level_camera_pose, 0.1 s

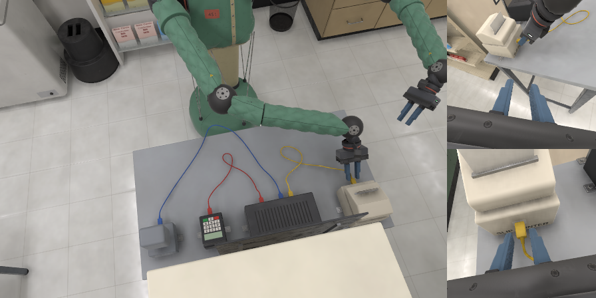R 465 1181 411, 14 69 -71, -98 0 -19, 27. L 656 1057 595, -50 61 -62, -39 48 78, 28. Base. Camera 2096, -4 91 42, 100 5 0
R616795353514569429402500481027 L664764399450561438461548578028 B500500500

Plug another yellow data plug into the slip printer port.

R615790358
